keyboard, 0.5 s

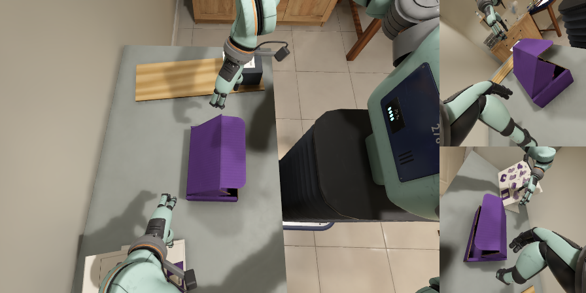R 24 481 306, 7 99 16, -65 16 -74, 45, tips 13 11 104, 18 68 105, 4 68 106. L -112 542 6, 2 100 0, 4 0 -100, 81, tips 12 11 103, 18 -90 104, 3 -90 105. Base. Camera 1533, 0 94 33, 100 0 0

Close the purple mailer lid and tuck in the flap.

R> a14 f24 s105 k5 e33 L> a24 f35 w91 e1
